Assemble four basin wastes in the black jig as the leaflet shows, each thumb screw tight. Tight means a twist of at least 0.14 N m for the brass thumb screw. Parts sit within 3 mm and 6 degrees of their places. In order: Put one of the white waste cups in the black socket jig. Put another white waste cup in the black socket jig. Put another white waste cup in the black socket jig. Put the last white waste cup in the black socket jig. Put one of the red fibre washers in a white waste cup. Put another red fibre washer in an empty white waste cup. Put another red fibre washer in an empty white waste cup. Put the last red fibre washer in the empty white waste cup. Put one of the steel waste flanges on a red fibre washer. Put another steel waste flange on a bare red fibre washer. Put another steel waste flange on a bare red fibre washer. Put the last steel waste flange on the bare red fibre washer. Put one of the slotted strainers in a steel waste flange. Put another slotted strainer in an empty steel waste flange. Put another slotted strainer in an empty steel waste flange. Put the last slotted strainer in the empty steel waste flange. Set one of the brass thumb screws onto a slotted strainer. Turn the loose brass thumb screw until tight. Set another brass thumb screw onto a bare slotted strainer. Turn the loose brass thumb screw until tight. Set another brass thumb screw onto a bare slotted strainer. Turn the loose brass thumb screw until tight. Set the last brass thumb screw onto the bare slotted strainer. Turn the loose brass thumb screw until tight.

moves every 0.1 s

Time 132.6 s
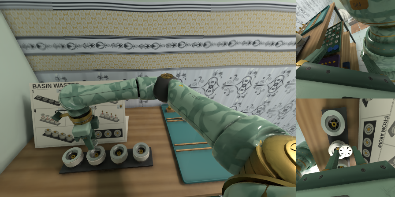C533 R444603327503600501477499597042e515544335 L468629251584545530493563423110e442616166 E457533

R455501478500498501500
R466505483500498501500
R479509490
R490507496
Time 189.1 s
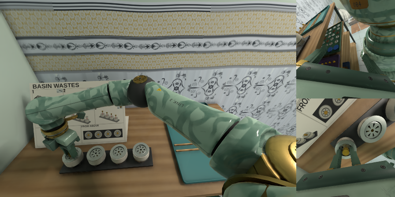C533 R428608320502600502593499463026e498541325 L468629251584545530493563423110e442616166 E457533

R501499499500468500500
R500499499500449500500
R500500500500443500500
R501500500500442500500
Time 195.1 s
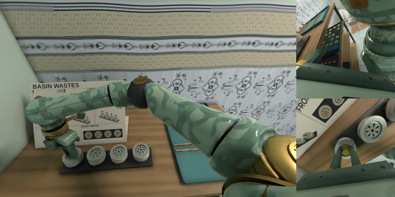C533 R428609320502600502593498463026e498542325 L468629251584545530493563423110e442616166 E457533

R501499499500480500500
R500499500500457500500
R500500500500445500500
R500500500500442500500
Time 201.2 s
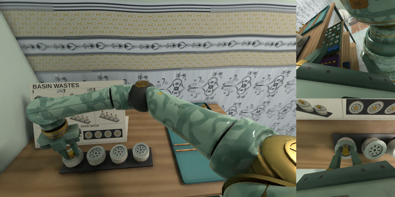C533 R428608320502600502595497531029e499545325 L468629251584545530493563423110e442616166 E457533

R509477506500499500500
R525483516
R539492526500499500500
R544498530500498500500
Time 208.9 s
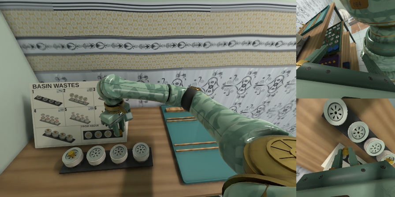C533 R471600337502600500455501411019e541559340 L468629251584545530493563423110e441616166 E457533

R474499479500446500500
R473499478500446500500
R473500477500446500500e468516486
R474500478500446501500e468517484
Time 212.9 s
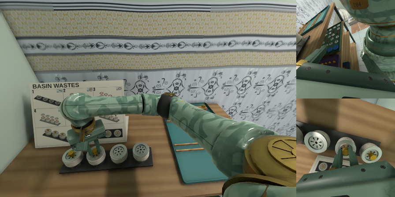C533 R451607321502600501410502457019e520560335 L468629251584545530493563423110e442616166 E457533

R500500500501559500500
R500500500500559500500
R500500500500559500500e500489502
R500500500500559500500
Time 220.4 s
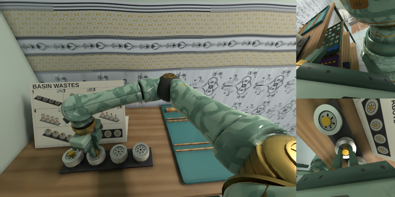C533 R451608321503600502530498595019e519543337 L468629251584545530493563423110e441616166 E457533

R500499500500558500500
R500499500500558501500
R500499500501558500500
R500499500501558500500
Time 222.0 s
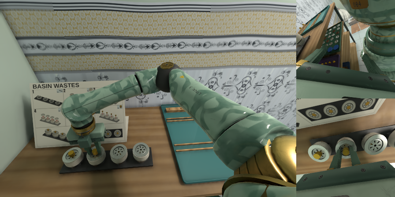C533 R451608321502600502597498524026e518536336 L468629251584545530493563423110e442616166 E457533

R500499500500442500500
R500499499500442500500
R501500499500442500500
R501500500500442500500
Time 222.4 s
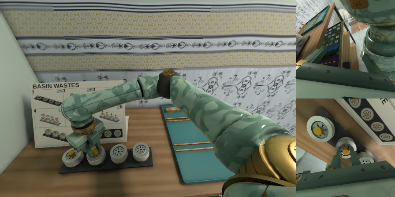C533 R451608321502600501543498590026e520542337 L468629251584545530493563423110e442616166 E457533

R500500500500442500500
R500500500500442500500
R500500500501442500500
R500500500501442500500
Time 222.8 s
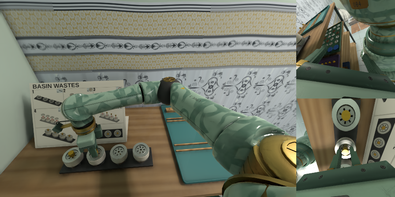C533 R451608321502600502458499591026e520548337 L468629251584545530493563423110e442616166 E457533

R500499499500442500500
R500499499500442500500
R501500500500442500500e500517497
R501500500500442500500
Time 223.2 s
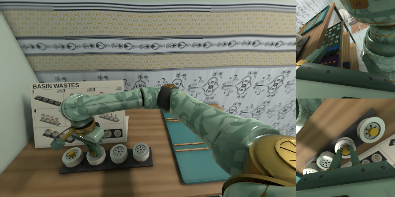C533 R451608321502600501403502525026e520555336 L468629251584545530493563423110e442616166 E457533

R500500500500442500500
R500500500501442500500
R500500500500442500500
R500500499500442500500
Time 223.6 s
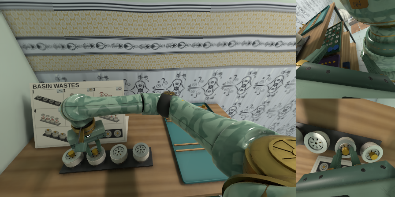C533 R451608321502600502414503450026e520561335 L468629251584545530493563423110e442616166 E457533

R500500499500442500500e499517495
R501499499500442500500
R501500500500442500500
R500499500500442500500
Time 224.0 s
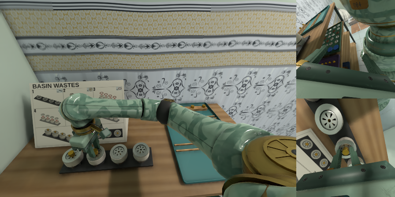C533 R451608321502600502495502400026e519567332 L468629251584545530493563423110e442616166 E457533

R500500499500444500486e497516492
R500500500500462500500
R501500500500485500500
hold
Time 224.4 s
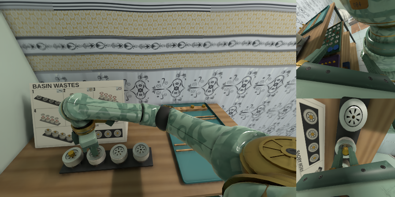C533 R450607321502600502549500413019e519571330 L468629251584545530493563423110e442616166 E457533

R500500500500502500492
R500500500500520500500
R500500499500543500500
R500500500500556500500
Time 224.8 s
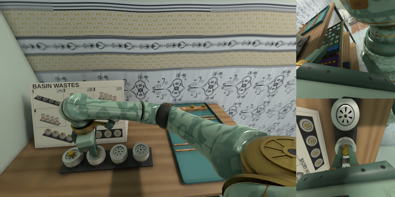C533 R450607320502600502520501402019e519568331 L468629251584545530493563423110e441616166 E457533

R500500500500558500500e502488505
R501500500500558500500
R501500500500558500500
R500500500500558500500
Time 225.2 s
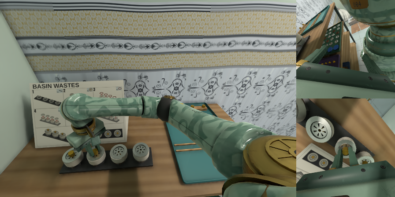C533 R451608321502600501437502423019e520563334 L468629251584545530493563423110e442616166 E457533

R500500500500558500500
R500500500500558500500
R500500500500558500500
R500500500500558500500
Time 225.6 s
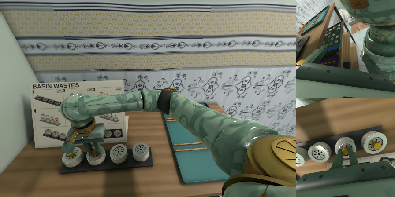C533 R451608321502600501400502500019e520556336 L468629251584545530493563423110e441616166 E457533

R500500500500558500500e499489502
R500500499500558500500
R500500499500558500500
R500500500500558500500
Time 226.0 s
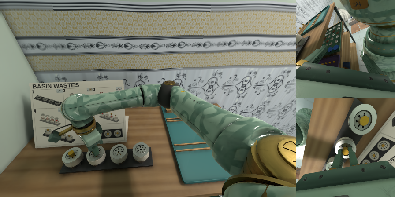C533 R451608321502600501437500577019e520550337 L468629251584545530493563423110e441616166 E457533

R500500500500558500500
R500500500500558500500
R500500500500558500500
R499500500500558500500
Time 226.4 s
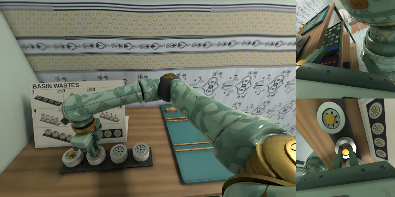C533 R451608321502600501520498598019e520544337 L468629251584545530493563423110e441616166 E457533

R499500500500558500500
R500500500500558500500
R500500500500558500500
R500500500500558500500
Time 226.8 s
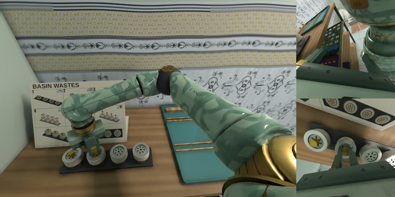C533 R451608321502600501588497547019e519537337 L468629251584545530493563423110e441616166 E457533

R500500500500557500500
R500500500501539500500
R500500500501515500500
hold
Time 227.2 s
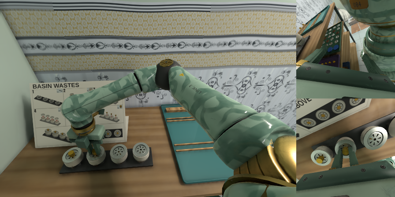C533 R451608321502600502600498492019e518533336 L468629251584545530493563423110e442616166 E457533

hold
R500500500500500500510
R500500500500500500507
hold
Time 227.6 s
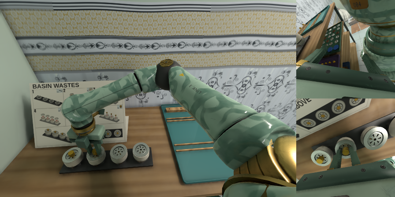C533 R451608321502600502600498492026e518533336 L468629251584545530493563423110e442616166 E457533

hold
R500500500500491500500
R500500500500468500500
R501499500500450500500
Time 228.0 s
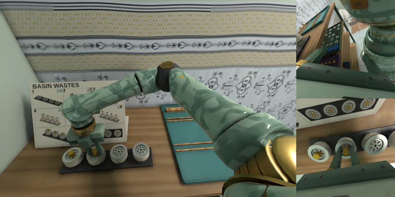C533 R451608322502600502599497514026e518534336 L468629251584545530493563423110e442616166 E457533

R501499500500443500500
R500500499500442500500
R500500499500442500500
R500500500500442500500
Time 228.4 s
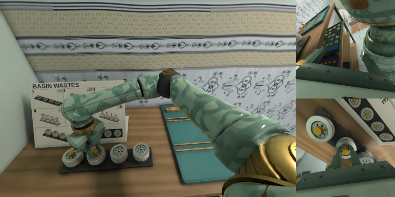C533 R451608321502600502543498590026e519541337 L468629251584545530493563423110e442616166 E457533

R500500500500442500500
R500500500500442500500
R500500500500442500500e501517499
R501500499500442500500
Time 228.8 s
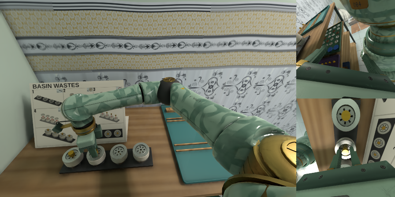C533 R451608321502600501458500591026e520548337 L468629251584545530493563423110e442616166 E457533

R501500499500442500500
R500499500501442500500
R500500500501442500500
R500500500500442500500
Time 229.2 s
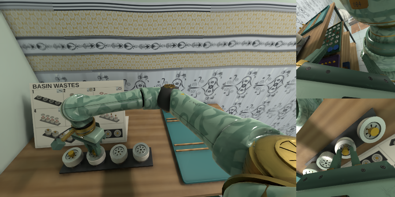C533 R451608321502600502403502525026e520554336 L468629251584545530493563423110e442616166 E457533

R500500500500442500500
R500500500500442500500e500516496
R501499499500442500500
R501499499500442500500
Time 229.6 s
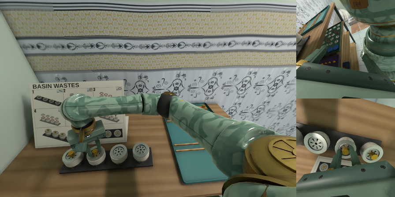C533 R451608321502600501419503441026e520560335 L468629251584545530493563423110e441616166 E457533

R500500499500442500500
R500500500500442500500
R500500500500442500500e499518494
R500500500500442500500
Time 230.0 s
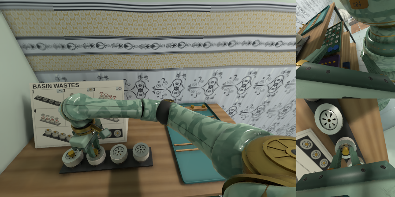C533 R450608321503600501495501400026e519566332 L468629251584545530493563423110e442615166 E457533

R500500500500442500500
R500499500500451500486
R501500499500474500500
hold
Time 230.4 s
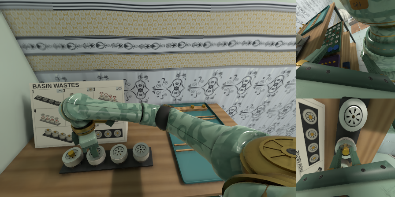C533 R450608320503600501549500413026e519571330 L468629251584545530493563423110e442616166 E457533

hold
R500499500500500500500
hold
hold
hold
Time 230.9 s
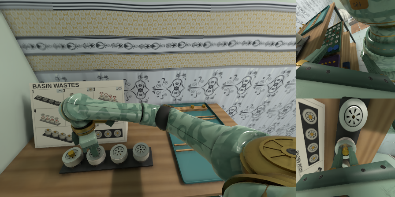C533 R450608320503600501549500413019e519571330 L468629251584545530493563423110e442616166 E457533

R500499500500509501492
R500499500501532501500
R500499500501550500500e502489505
R500499500500557500500
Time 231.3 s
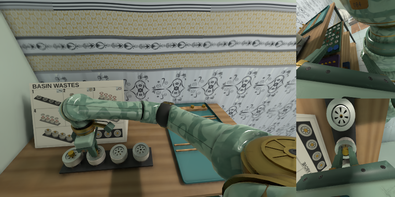C533 R450608320502600502509501400019e519568332 L468629251584545530493563423110e442616166 E457533

R500499500500558500500
R500499500501558500500
R500499500501558500500
R500499500500558500500
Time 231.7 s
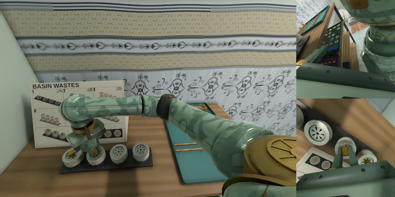C533 R451608321503600502428503430019e520561334 L468629251584545530493563423110e442616166 E457533

R500499500500558500500e501489503
R500499500501558500500
R500499500501558500500
R500499500500558500500
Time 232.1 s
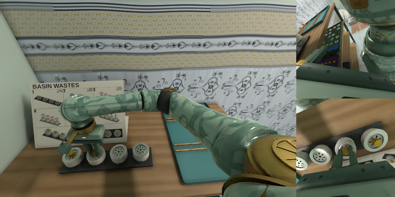C533 R451608321503600502401503511019e520556336 L468629251584545530493563423110e441616166 E457533

R500499500500558501500
R500499500500558501500
R500499500500558500500
R500499500500558500500
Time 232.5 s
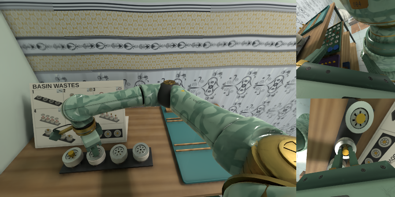C533 R451608321502600501446500584019e520549337 L468629251584545530493563423110e441616166 E457533

R500499500501558500500
R500499500501558500500
R500499500500558500500
R500499500500558500500
